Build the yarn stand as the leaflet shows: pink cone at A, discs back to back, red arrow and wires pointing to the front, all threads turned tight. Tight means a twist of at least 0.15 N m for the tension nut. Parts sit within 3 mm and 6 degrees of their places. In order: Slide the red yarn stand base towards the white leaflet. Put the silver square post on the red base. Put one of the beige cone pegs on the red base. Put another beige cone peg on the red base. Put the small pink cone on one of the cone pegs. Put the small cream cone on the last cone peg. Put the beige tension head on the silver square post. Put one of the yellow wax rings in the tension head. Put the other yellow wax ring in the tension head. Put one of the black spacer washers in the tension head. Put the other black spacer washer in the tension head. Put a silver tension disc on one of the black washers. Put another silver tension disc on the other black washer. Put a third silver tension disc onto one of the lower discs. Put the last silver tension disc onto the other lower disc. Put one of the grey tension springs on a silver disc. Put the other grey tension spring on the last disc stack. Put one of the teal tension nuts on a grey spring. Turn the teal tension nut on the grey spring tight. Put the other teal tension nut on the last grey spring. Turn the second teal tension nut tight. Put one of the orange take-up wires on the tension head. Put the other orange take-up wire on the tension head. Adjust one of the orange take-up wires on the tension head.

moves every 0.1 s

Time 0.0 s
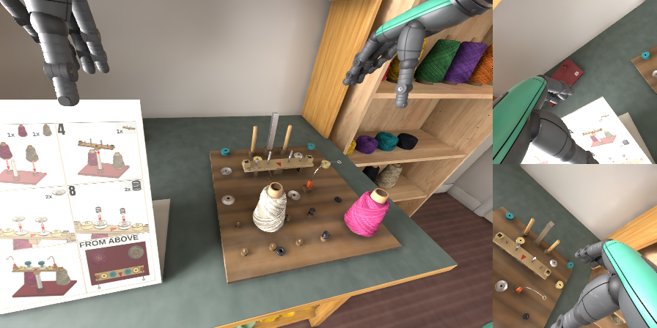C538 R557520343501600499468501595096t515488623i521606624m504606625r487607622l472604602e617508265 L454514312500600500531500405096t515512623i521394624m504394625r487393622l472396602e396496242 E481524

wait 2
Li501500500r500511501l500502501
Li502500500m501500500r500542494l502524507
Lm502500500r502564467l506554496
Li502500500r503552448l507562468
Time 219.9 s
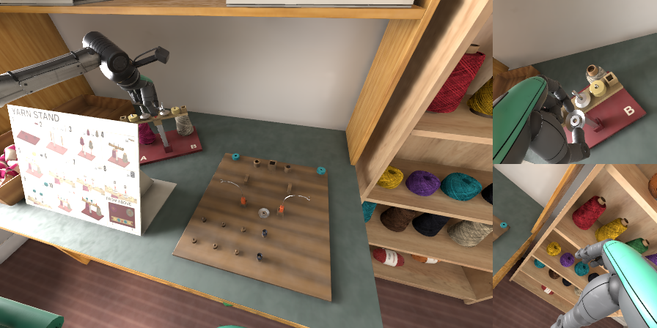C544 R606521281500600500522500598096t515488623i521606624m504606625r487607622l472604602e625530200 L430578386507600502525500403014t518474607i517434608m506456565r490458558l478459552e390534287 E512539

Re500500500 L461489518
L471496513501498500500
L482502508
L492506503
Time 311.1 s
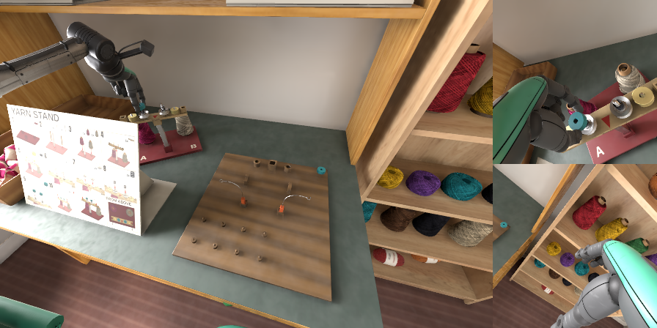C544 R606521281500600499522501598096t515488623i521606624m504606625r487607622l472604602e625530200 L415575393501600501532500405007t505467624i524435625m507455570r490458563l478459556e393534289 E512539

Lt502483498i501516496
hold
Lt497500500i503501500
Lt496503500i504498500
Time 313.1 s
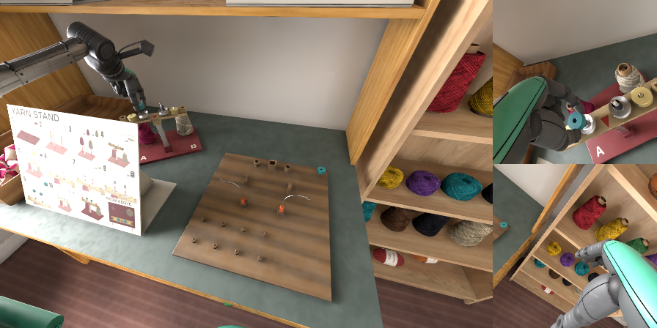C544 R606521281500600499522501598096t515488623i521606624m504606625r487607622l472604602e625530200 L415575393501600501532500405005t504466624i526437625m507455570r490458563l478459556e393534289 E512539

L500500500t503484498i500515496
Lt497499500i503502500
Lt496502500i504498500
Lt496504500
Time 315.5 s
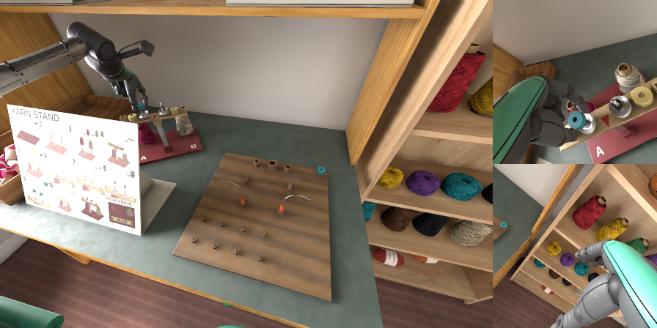C544 R606521281500600499522501598096t515488623i521606624m504606625r487607622l472604602e625530200 L415575393501600501532500405003t499465624i530438625m507455570r490458563l478459556e393534289 E512539

Lt504507500i496493500
Lt512508500i489492500
Lt515507500i485493500
Lt512503500i488498500
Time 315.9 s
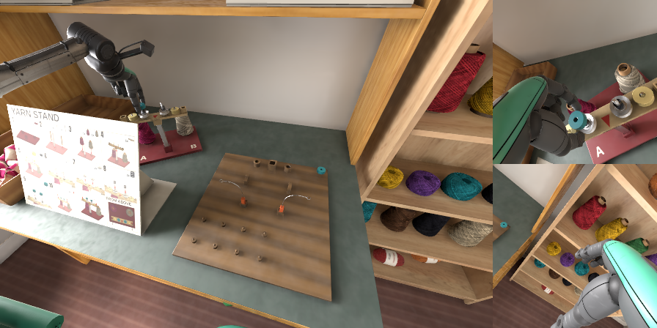C544 R606521281500600499522501598096t515488623i521606624m504606625r487607622l472604602e625530200 L415575393501600501532500405017t511473624i519428625m507455570r490458563l478459556e393534289 E512539

Lt507496499i494506499
Lt503488498i499513498
Lt502484497i501516497
Lt498486497i502514497
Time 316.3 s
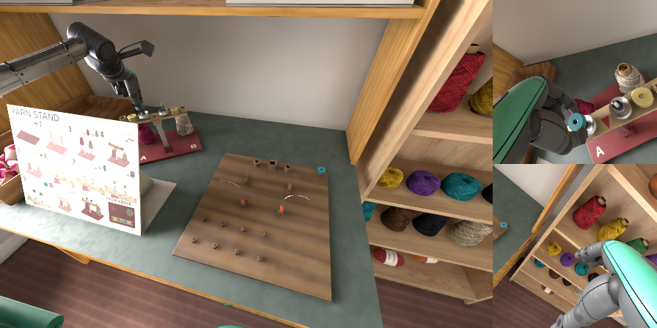C544 R606521281500600499522501598096t515488623i521606624m504606625r487607622l472604602e625530200 L415575393501600501532500405011t515470624i515433625m507455570r490458563l478459556e393534289 E512539

Li503514497
Lt497487496i504514496
Lt497486497i504514496
Lt497485497i504515496
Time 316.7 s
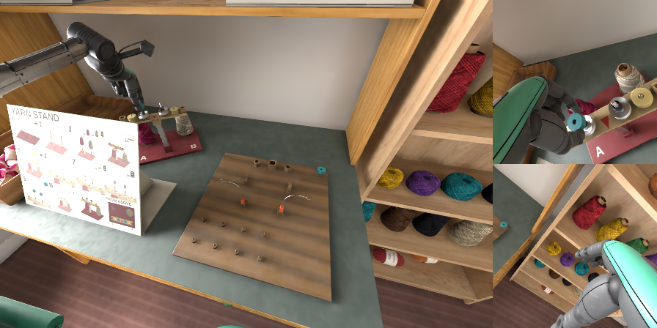C544 R606521281500600499522501598096t515488623i521606624m504606625r487607622l472604602e625530200 L415575393501600501532500405009t509469624i519434625m507455570r490458563l478459556e393534289 E512539

Lt498484497i504515496
Lt500483497i503515496
Li501515496
Lt503484498i499514496
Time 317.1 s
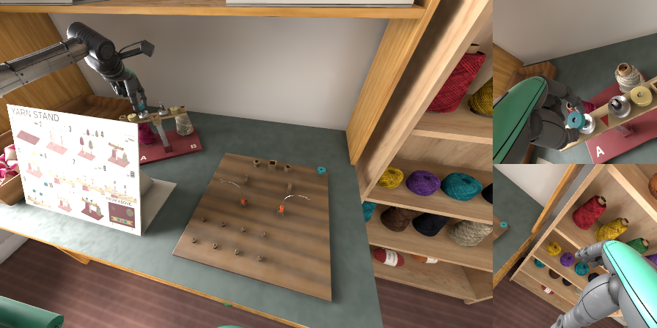C544 R606521281500600499522501598096t515488623i521606624m504606625r487607622l472604602e625530200 L415575393501600501532500405003t503465624i526438625m507455570r490458563l478459556e393534289 E512539

Lt497500500i503501500
Lt496503500i505497500
Lt497504500i504496500
Lt501506500i499494500
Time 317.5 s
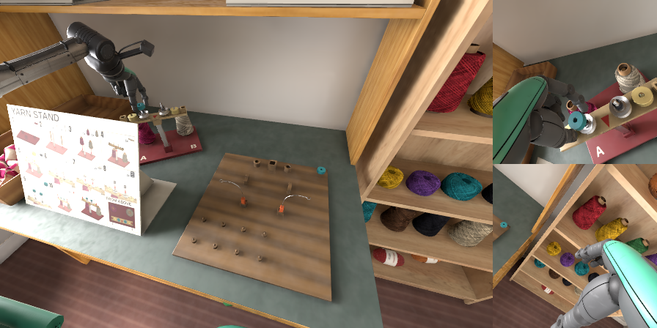C544 R606521281500600499522501598096t515488623i521606624m504606625r487607622l472604602e625530200 L415575393501600501532500405005t498466624i532436625m507455570r490458563l478459556e393534289 E512539

Lt509508500i492492500
Lt515508500i486493500
Lt514506500i486495500
Lt509499500i491502500
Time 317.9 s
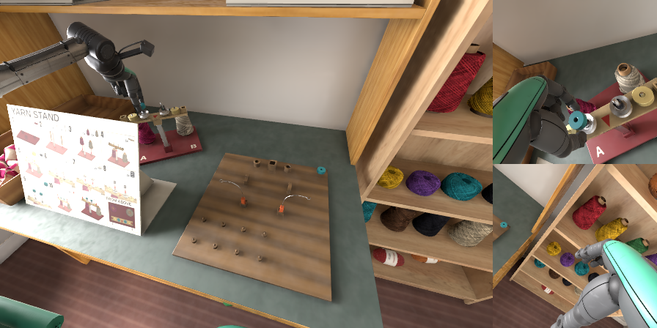C544 R606521281500600499522501598096t515488623i521606624m504606625r487607622l472604602e625530200 L415575393501600501532500405017t513474624i517428625m507455570r490458563l478459556e393534289 E512539

Lt504491498i497510498
Lt502485497i501516497
Lt498486497i502515497
L500500500i503514497
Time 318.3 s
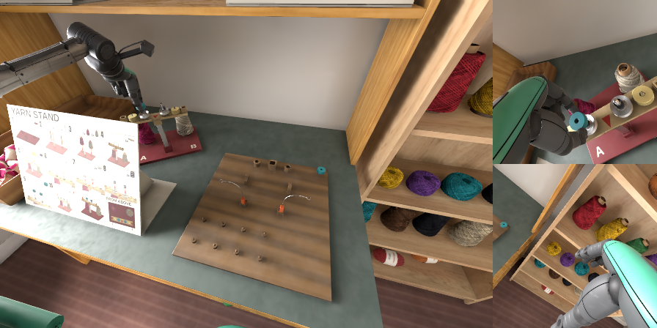C544 R606521281500600499522501598096t515488623i521606624m504606625r487607622l472604602e625530200 L415576393501600501532500405011t515470624i515433625m507455570r490458563l478459556e393534289 E512539

Lt497487497
Lt497486497i504514496
Lt498485497i505515496
Lt498484497i505515496
